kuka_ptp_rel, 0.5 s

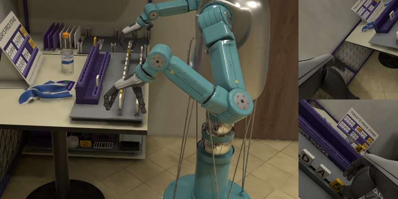R joints 43 66 -51 102 53 -45 25, 521 -357 882, 5 1 -100, 98 20 5, 24, tips 15 27 124, 23 66 126, 7 66 126. L joints -24 39 54 134 63 -87 -1, 304 464 974, 0 0 -100, -100 0 0, 96, tips 15 12 123, 21 -106 124, 4 -106 125. Torso joints 322. Base. Camera 1 1589 1599, 18 -87 -45, -97 -22 4

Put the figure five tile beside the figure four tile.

R: PTP_REL {A1 -1.82, A2 -1.50, A3 -0.67, A4 -2.33, A5 -1.87, A6 2.60, A7 -0.07}
R: GRIP(11.2)
R: SET_thumb({thumb_x -0.1, thumb_y 5.4, thumb_z -0.1})
R: SET_index({index_x 0.1, index_y -6.9, index_z 0.1})
R: SET_middle({middle_x 0.0, middle_y -7.1, middle_z 0.1})
